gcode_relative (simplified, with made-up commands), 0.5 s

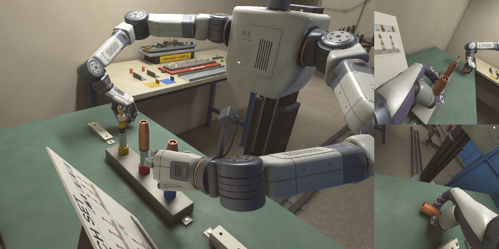R 462 -310 30, 1 3 -100, -83 55 1, 20, tips 15 28 124, 23 63 125, 8 64 125, -10 41 57, -21 41 52. L 579 132 159, -54 -65 -53, -77 64 -1, 38, tips 15 -20 124, 24 -73 125, 6 -73 125, -10 -41 66, -21 -39 60. Base. Camera 879 488 502, -60 -64 -48, -75 66 7

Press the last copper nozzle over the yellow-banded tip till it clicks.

T1 G91 G1 X29.1 Y53.8 Z63.8 A19.7 B-13.1 C-9.3 S5.8
T1 M100 (middle) -0.3 -1.5 -1.3
T1 M100 (ring) -0.5 2.4 -1.1
T1 M100 (little) -0.2 1.0 -1.8
